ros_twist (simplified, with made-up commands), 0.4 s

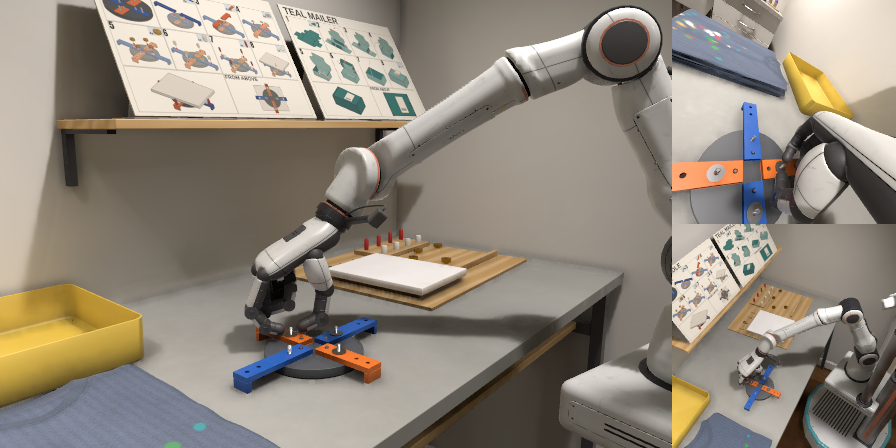R 479 488 23, 0 0 -100, 35 94 0, 7, tips 24 45 155, 26 85 157, 9 62 96, -14 58 86, -30 57 77. Base. Camera -263 913 358, 81 -56 -18, -57 -82 0

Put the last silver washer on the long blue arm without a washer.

twist: {linear: {x: -0.001, y: 0.001, z: 0.018}, angular: {x: 0.00, y: 0.00, z: 0.00}}
gripper: {position: 0.011}
thumb: {thumb_x: 0.002, thumb_y: -0.003, thumb_z: 0.000}
index: {index_x: -0.002, index_y: 0.011, index_z: 0.000}
middle: {middle_x: 0.000, middle_y: -0.004, middle_z: 0.020}
ring: {ring_x: -0.002, ring_y: 0.000, ring_z: 0.012}
little: {little_x: -0.002, little_y: 0.000, little_z: 0.011}
cmd_vel: {linear: {x: 0.000, y: 0.000}, angular: {z: 0.000}}
